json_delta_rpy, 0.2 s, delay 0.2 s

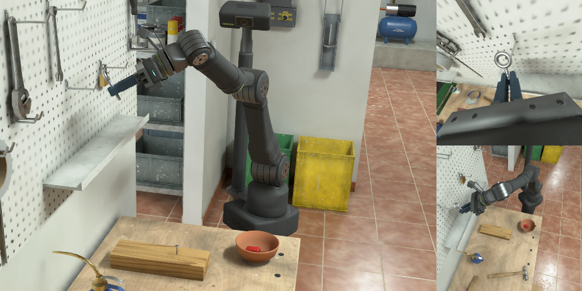R 225 -701 1451, -31 -83 -46, -91 41 -11, 6. Camera 1522 -1299 1862, -76 54 -36, 57 82 4

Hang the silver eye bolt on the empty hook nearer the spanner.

{"arm": {"position": {"x": -0.4, "y": -0.3, "z": -1.0}, "grip": 0.00}}
